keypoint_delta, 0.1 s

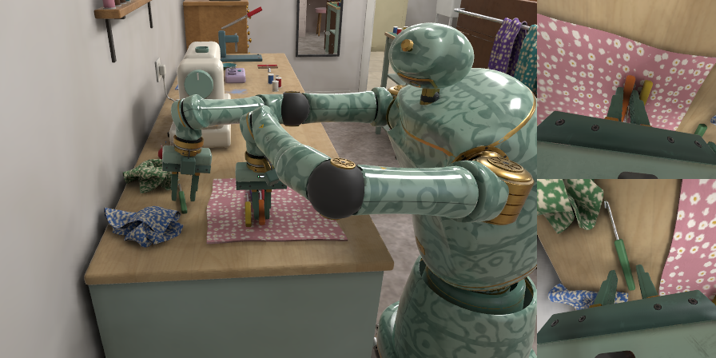R -209 526 942, -16 99 -4, 96 17 23, 34. L -16 529 863, 0 100 0, -100 0 -4, 13. Base. Camera 686, 0 46 89, 100 0 0

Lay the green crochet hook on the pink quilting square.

R498508500501500500501500500 L499505501505500498496500498 B500500500
